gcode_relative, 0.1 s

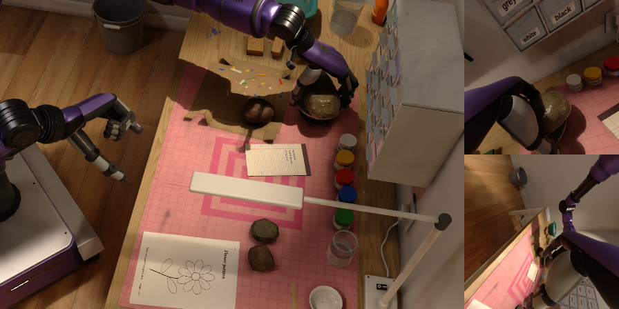R 576 331 234, 51 49 -71, -70 72 -1, 92, tips 27 1 218, 27 163 219, 11 76 130, -17 71 115, -37 68 104. L 629 1032 64, 5 -4 -100, -55 -84 0, 153, tips 27 6 218, 38 -173 219, 8 -173 219, -22 -167 213, -48 -168 187. Camera 1422 -59 1422, -45 41 -79, 60 80 7

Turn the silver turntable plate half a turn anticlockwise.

T1 G91 G1 X0.0 Y0.0 Z0.0 A0.0 B0.0 C0.0 S92.3
T2 G91 G1 X-0.4 Y-0.3 Z0.2 A-0.7 B-1.1 C4.1 S137.9
